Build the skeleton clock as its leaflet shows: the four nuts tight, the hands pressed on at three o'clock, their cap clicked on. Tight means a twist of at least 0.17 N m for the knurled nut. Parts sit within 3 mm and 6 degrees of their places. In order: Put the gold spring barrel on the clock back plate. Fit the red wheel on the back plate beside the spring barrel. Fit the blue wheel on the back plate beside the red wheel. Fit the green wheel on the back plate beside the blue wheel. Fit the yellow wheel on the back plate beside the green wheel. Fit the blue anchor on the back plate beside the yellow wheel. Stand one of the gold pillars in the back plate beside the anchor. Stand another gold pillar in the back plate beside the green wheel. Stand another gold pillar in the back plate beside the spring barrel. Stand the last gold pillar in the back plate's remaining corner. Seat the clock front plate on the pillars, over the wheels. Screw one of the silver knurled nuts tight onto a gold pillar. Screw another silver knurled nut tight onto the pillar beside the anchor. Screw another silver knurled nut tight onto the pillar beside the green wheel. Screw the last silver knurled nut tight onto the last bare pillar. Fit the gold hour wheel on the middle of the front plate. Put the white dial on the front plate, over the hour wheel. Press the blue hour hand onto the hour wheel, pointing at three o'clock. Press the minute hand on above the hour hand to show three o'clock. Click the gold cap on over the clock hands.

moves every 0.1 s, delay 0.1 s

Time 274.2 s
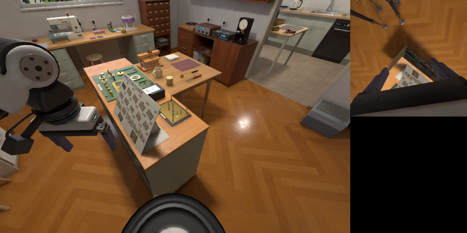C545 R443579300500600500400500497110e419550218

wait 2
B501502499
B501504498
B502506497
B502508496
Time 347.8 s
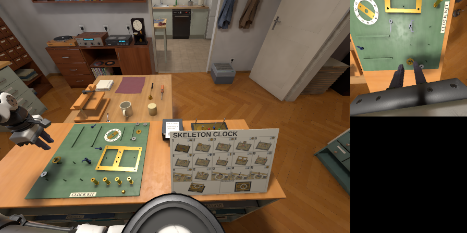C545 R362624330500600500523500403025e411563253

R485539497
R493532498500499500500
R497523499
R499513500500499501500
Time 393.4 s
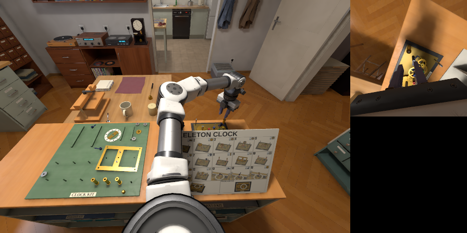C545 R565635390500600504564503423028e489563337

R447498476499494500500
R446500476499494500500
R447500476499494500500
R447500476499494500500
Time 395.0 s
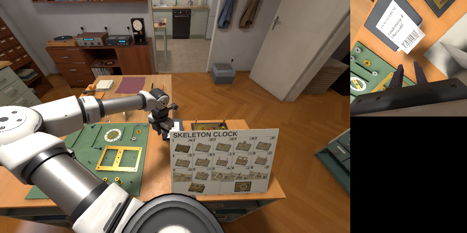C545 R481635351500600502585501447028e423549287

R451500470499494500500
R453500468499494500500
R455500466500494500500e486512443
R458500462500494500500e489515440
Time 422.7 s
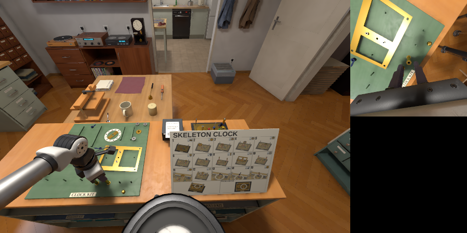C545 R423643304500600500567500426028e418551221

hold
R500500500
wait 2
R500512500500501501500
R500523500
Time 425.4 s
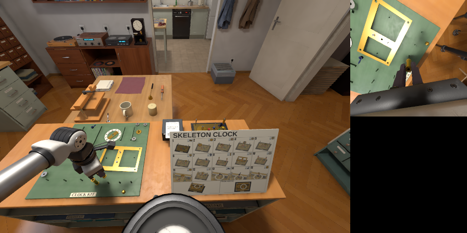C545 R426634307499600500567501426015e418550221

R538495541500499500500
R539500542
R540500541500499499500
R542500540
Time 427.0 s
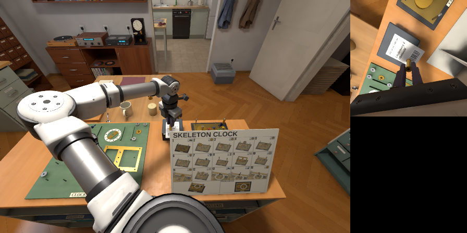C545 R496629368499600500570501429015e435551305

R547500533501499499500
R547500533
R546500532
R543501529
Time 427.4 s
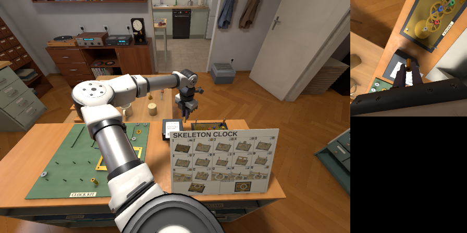C545 R516629382500600501571501430015e451555321

R537503526500499500500
R525509518
R514512511
R506510505501500500500
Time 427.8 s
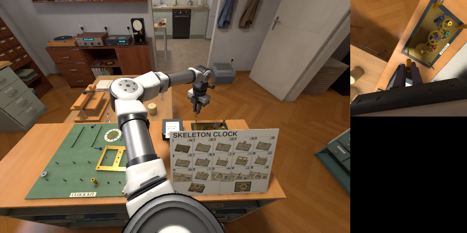C545 R531631392500600500572501431015e467559330

R502505502
hold
hold
hold
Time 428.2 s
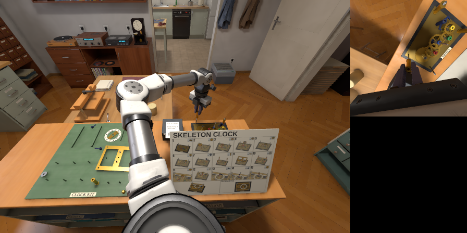C545 R533634393500600501572501430015e468560331

R500500500
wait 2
R500501500
R499503500
R499505500
R499506500
R500506500
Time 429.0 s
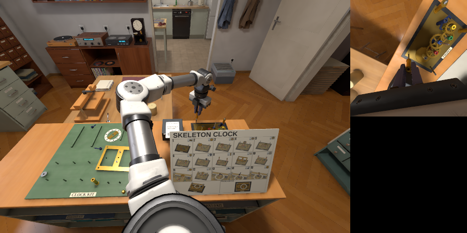C545 R533635393500600501572501430015e468561331

R500506500
R500506500
R500506500
R500506500
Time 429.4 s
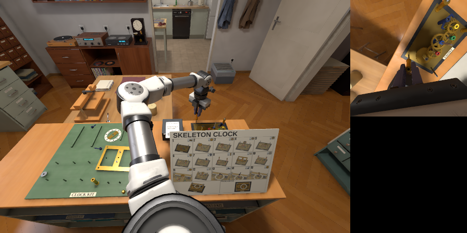C545 R532638393499600501572501430015e468562332

R500506500
R500506500
R500504500
R500502500500500501500
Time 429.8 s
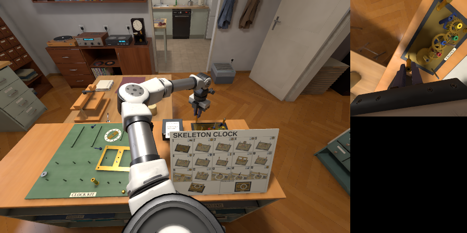C545 R532640393500600501572501430015e468564332

R500500500
hold
hold
R500505500
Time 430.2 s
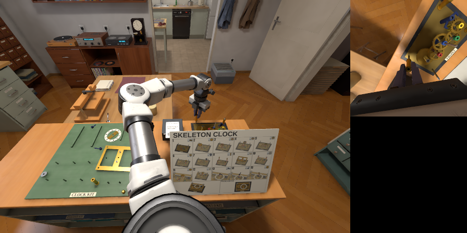C545 R532641394499600501572502430015e469564332

R500512500
R500518500
R500521500
R500519500
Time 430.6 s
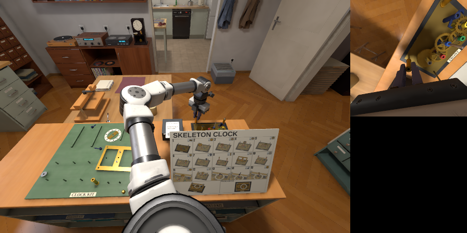C545 R532646393499600501572502430015e469566332

R500515500
R500510500
R500506500
R500502501
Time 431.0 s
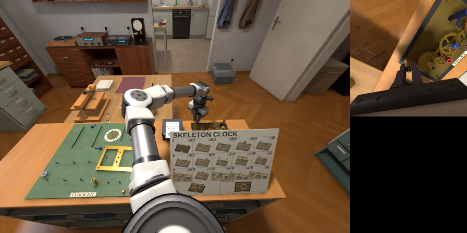C545 R532652393499600501572502430015e470569333

hold
hold
R500501500500500500510
hold
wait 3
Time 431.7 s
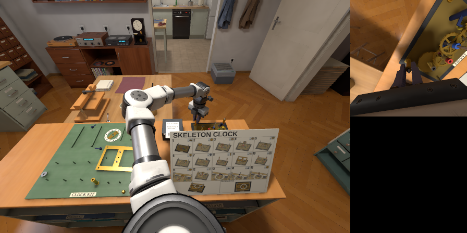C545 R532652394499600501572502430020e470570333

hold
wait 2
R500487500500500500503
R497474498
R486467489
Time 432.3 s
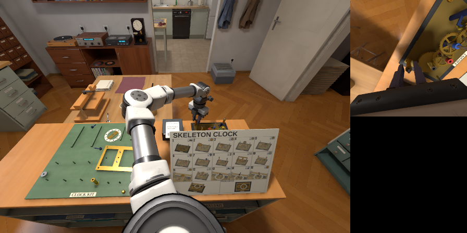C545 R532651393499600501572502430025e470569333

R472472479500501500500
R461483472
R456494468
R454500466499501499500
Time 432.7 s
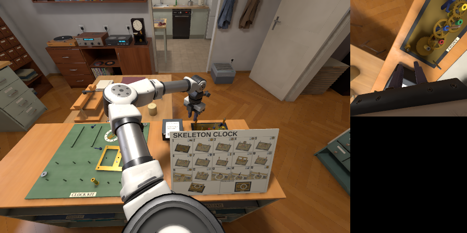C545 R520640385499600502571502430028e453559324

R453500466
R453500466
R454500466
R454500466500501500500
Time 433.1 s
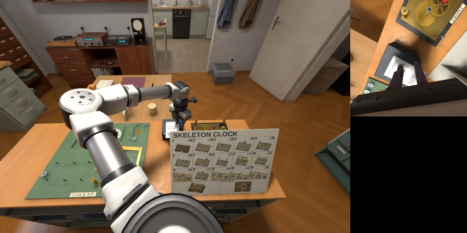C545 R504639372500600501571501429028e440556313

R454500467
R454500467499501500500
R454500467
R454500466499501500500
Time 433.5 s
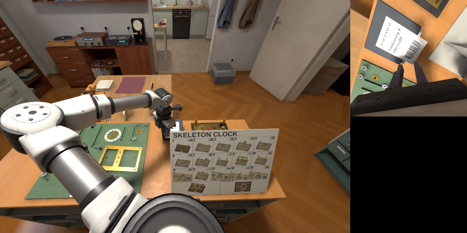C545 R485640358500600502570501428028e426553295

R454500466
R454500467
R454500467
R454500467500501500500
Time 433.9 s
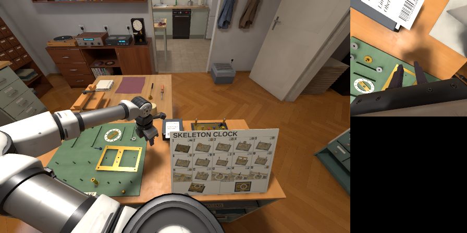C545 R465640344500600501569501428028e417551274

R454500467
R454500467499501500500
R454500467499501500500
R454500467
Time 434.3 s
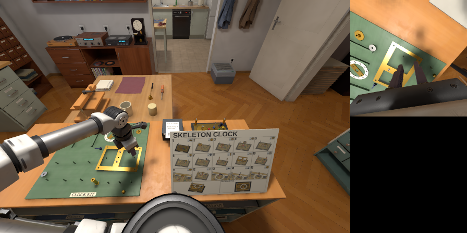C545 R446640330500600501568501427028e414550252

R454500467
R453500467
R454501468500501500500
R458502470
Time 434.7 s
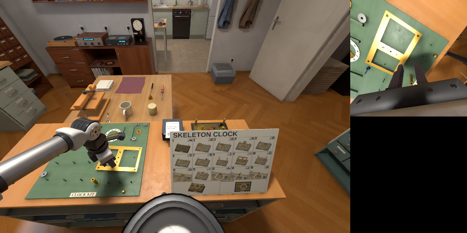C545 R427639316500600500568500426028e415549232

R464503474
R474507481
R484510489
R493509495
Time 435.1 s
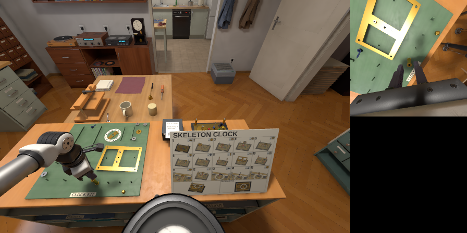C545 R411642305500600500567500426028e418552220

R496505498
hold
hold
hold
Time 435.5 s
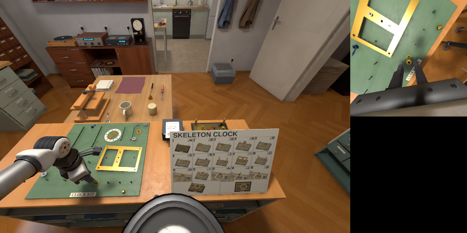C545 R410643304500600500567500426028e417553220

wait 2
R500511500500501501500
R500522499
R501525500499500501500
R501519500
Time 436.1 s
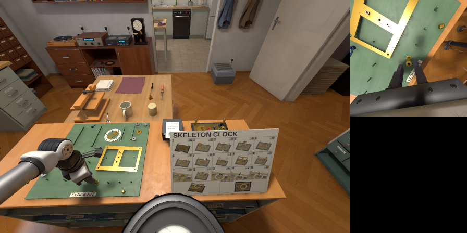C545 R410648304499600500566501425028e417554221

R500510500
hold
R500501500
hold
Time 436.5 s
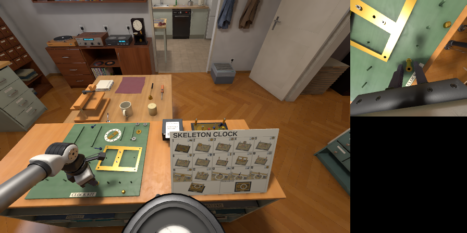C545 R410653304499600499567500425028e416557222

R500500500501500500472
hold
R500500500500500500500
hold
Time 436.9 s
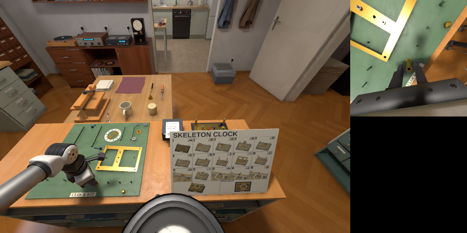C545 R410653304498600500567501425027e416557222

hold
hold
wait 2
R500487500
R501472500
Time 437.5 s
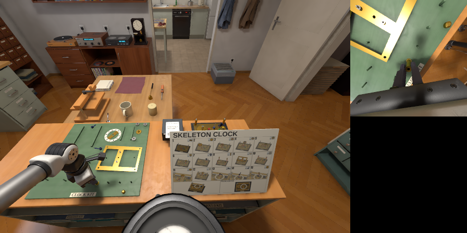C545 R410653304499600500567501425015e416556222

R502457501
R505451504500501500500e508480494
R516459516e500497503
R529473528500501500500e493504518
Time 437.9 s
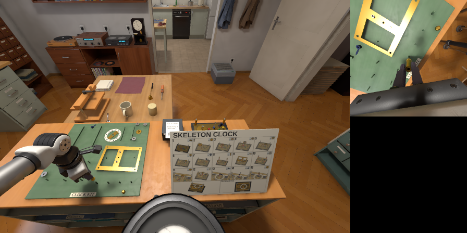C545 R411638305498600500566501425015e419549220

R538487537
R540495540500501500500
R541500540500502499500
R541500540
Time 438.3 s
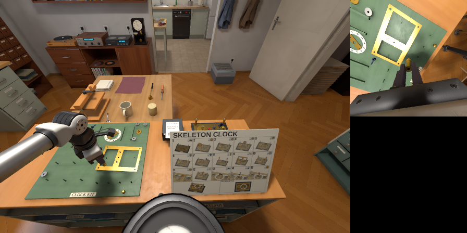C545 R425630318498600500566501424015e415549231

R542500540501501500500
R543500539501501500500
R544500537
R545500535500501500500
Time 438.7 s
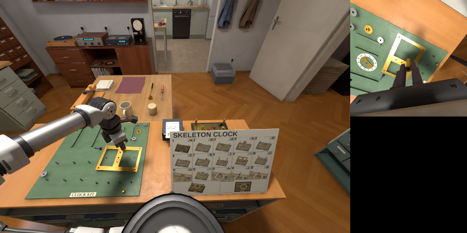C545 R444630337499600500564501423015e414549257

R546500533
R548500530501502500500
R550500527
R552500524
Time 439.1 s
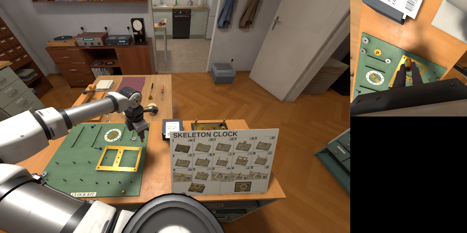C545 R461630349498600501563501422015e417549273

R553500521500501500500
R554500517
R555499513501501500500
R556499511501501500500
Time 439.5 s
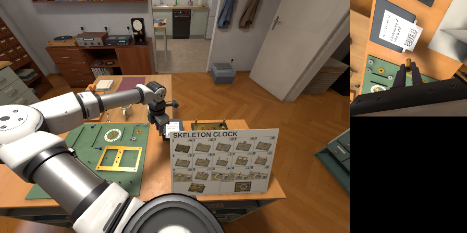C545 R483630358498600501562502421015e426550292

R557500508
R557500506500502500500
R557500505
R556500505
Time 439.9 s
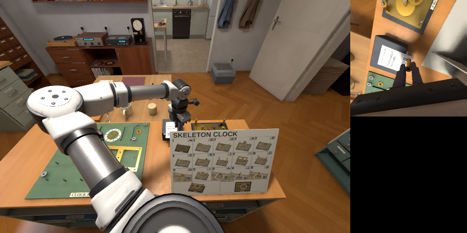C545 R507630362498600502560502420015e438550308

R552501504501501500500
R545503503
R531508503500501499500
R518512502
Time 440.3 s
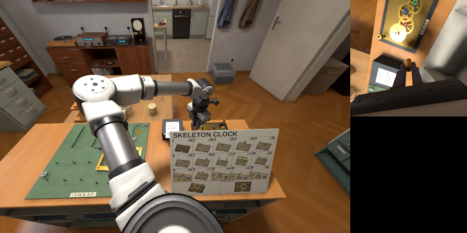C545 R530631364498600502559503419015e455552322

R507510501
R503505500
hold
hold
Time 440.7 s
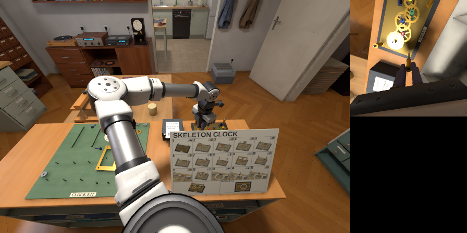C545 R533634364499600502559502419015e456553324

R500500500
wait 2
R500501500
R500504500
R500506500
R500506500
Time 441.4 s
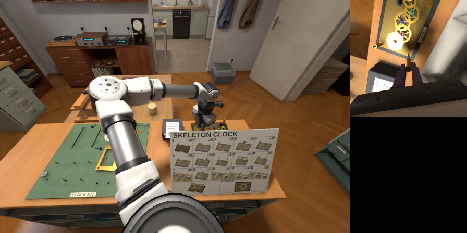C545 R533636364499600502559502419015e456554324

R500505500
R500505500
R500506500
R500506500
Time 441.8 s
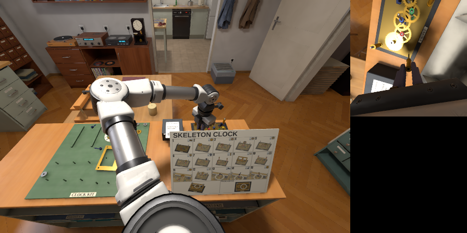C545 R533638364499600502559502419015e456555324

R500506500
R500506500
R500505500
hold
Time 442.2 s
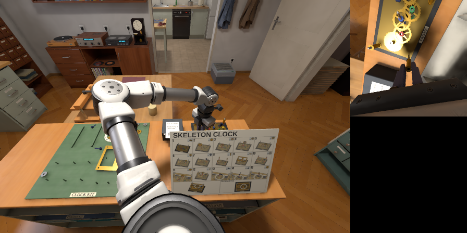C545 R533641364499600502559502419015e457556325

hold
hold
R500507500
R500515501
R501520501
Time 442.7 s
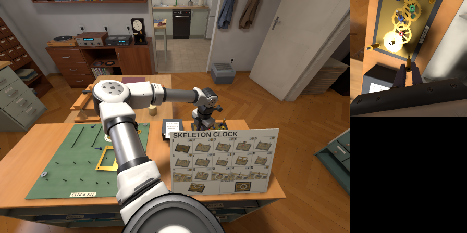C545 R533643364499600502559502419015e457557325

R500521500
R500518500
R500514500
R500508500
